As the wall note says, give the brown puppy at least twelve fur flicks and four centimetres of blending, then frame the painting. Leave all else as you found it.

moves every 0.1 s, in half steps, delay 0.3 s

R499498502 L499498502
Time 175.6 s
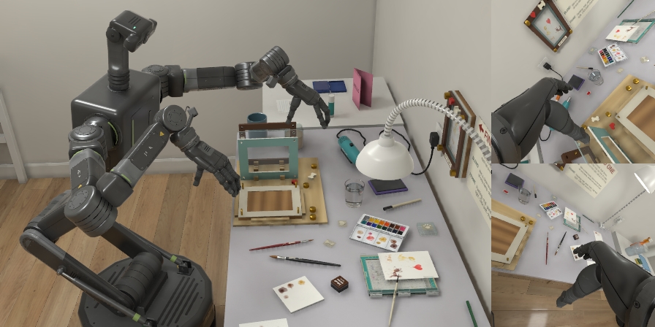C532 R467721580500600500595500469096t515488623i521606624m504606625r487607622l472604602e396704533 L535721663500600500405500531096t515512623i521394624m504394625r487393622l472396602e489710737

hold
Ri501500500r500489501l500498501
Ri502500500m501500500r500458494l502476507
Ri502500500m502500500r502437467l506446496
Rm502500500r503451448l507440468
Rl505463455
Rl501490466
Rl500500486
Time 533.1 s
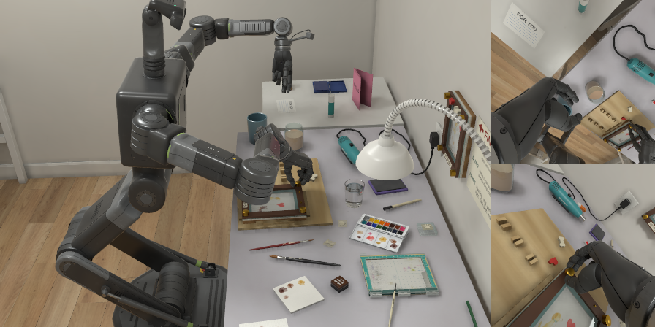C532 R527766649500600499592500540014t515531624i524560625m506560625r490540565l479539559e494706561 L523729753489547412494412454023t515473624i524434625m506434625r490460566l479461559e447685790

Rt501514496i498491497m499492497r500500497l500500498
Rt503525491i497486495m499488494r500500497l500500498
R498500499500502500500t504531486i497483493m499485492
R498500499500524500500r500501498l500501498
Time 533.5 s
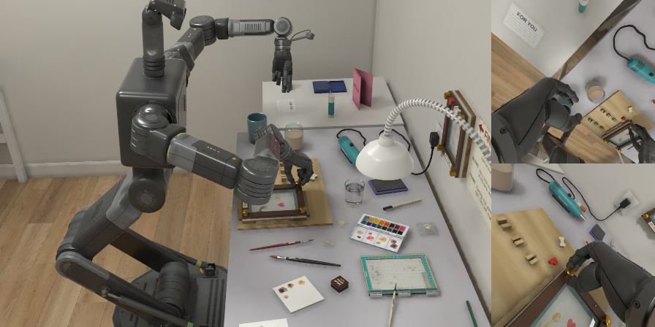C532 R527767649500600499592500540012t515532624i524560625m506560625r490540561l479540555e494706561 L523729753489547412494412454023t515473624i524434625m506434625r490460566l479461559e447685790

R498498499500544500500t504531486m500485493
R500498498502536500500r500501498
Rm499483492r499501499l500501499
hold
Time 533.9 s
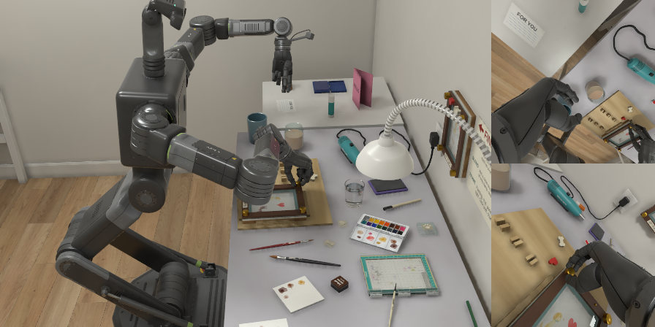C532 R527767649500600499593500538010t515533624i525558625m506559624r490540558l479540553e494707562 L523729753489547412494412454023t515473624i524434625m506434625r490460566l479461559e447685790

Rt508531486r500501499l500501499
hold
hold
R498500499500522500500
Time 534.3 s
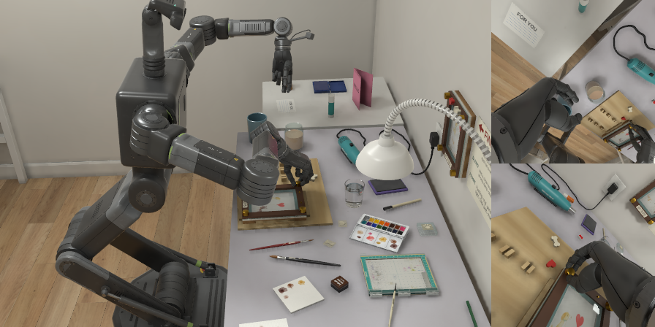C532 R527767649500600500598500519010t512534623i525558625m506559625r490542557l478541551e495710565 L523729753489547412494412454023t515473624i524434625m506434625r490460566l479461559e447685790

R498500499500540500500e515508538
R498500499498532500500
hold
Rt510531486i495484493r499501500
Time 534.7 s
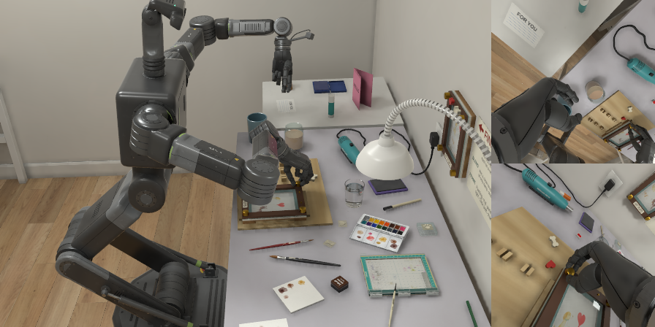C532 R527767649500600500600500509010t513534624i525558625m506559625r490542556l478542551e496710566 L523729753489547412494412454023t515473624i524434625m506434625r490460566l479461559e447685790

hold
R498500499500504502500
R498500499500520502500
R497500497500534500500
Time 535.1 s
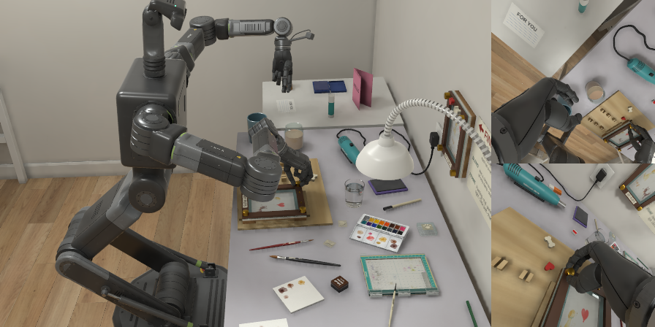C532 R527766649500600500600500500010t513533624i524558625m506559625r490543556l478542551e497711570 L523729753489547412494412454023t515473624i524434625m506434625r490460566l479461559e448685790

R497500497500528500500
hold
hold
R497500497500520500500
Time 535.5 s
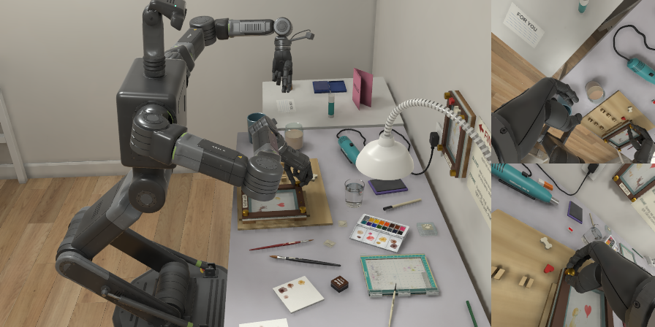C532 R527766649500600500599500485011t515533624i523558625m506559625r490543556l478542551e498712573 L523729753489547412494412454023t515473624i524434625m506434625r490460566l479461559e447685790

R497500497500536500500
R498500499500530500500
hold
hold
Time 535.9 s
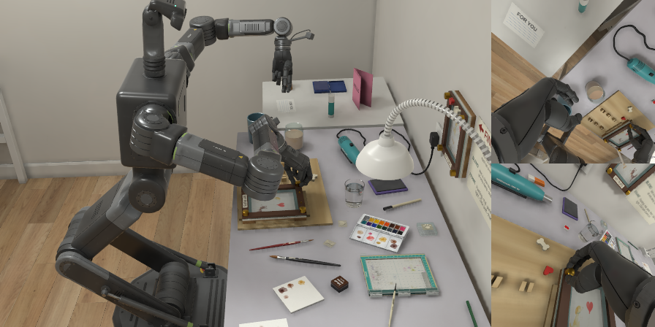C532 R527766649500600500597500474010t514533624i523558625m506559625r490543556l478542551e498713575 L523729753489547412494412454023t515473624i524434625m506434625r490460566l479461559e447685790

R497500497500518500500
R497500497500534502500e507498531
R498500499500528502500
hold
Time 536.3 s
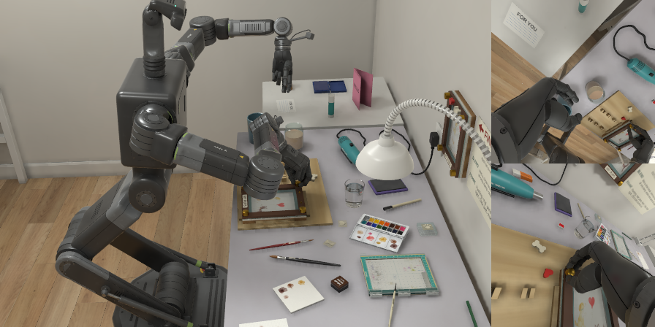C532 R527766649500600500594500465010t513533624i523558625m506559625r490543556l478542551e499715578 L523729753489547412494412454023t515473624i524434625m506434625r490460566l479461559e447685790

Rt511532485m499484492
hold
R497500497500504500500
R497500497500518500500e508484519
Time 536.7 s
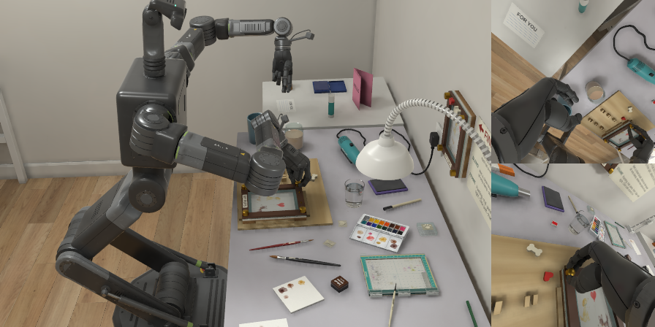C532 R527767649500600500587500451010t512533624i523558625m506560625r490543556l478542551e500715582 L523729753489547412494412454023t515473624i524434625m506434625r490460566l479461559e447685790

R497500497500532500500e513472530
R497498497500526500500
hold
hold
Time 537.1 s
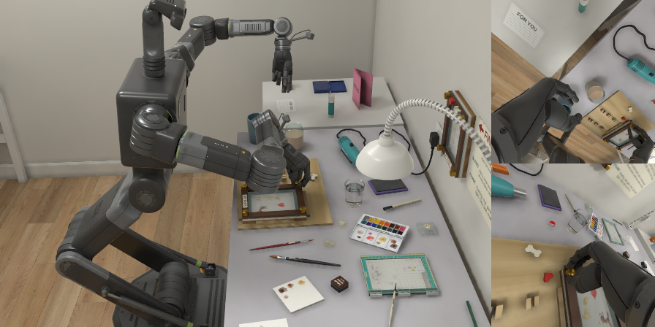C532 R527767649500600500585500447010t512534624i523558625m505559625r490543556l478542551e500714583 L523729753489547412494412454023t515473624i524434625m506434625r490460566l479461559e447685790

Rt505529486m500483491
Rt494518491i498488495m500485493
Rt493514493i499487495
R497496503500500500500
